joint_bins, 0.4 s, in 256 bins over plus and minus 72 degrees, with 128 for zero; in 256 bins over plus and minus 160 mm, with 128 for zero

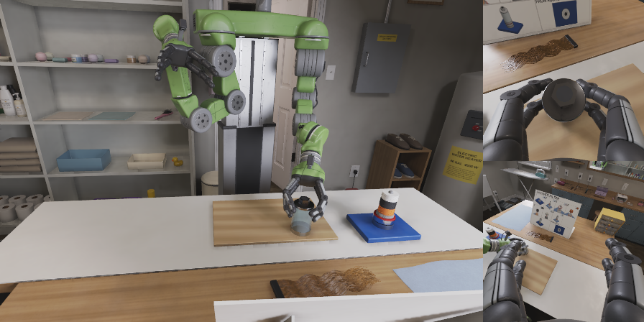R joints 67 -23 83 110 131 -150 131, 378 -345 411, 89 11 -45, 19 -97 15, 126, tips 18 -74 147, 18 74 147, -18 74 147, -18 -74 147. L joints -25 -21 68 58 26 -65 97, 594 -78 71, 63 -43 -65, -56 -83 0, 31, tips 18 25 145, 18 -23 144, -18 -32 146, -18 33 146. Torso joints 713. Base. Camera 1125 -434 468, -88 29 -38, 30 95 3

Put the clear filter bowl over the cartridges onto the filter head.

128 128 128 128 128 128 128 255 128 128 128 128 128 128 128 128 128 128 128 128 131 126 136 130 133 117 132 109 128 146 134 128 100 137 128 104 136 128 151 136 128 128 128 128
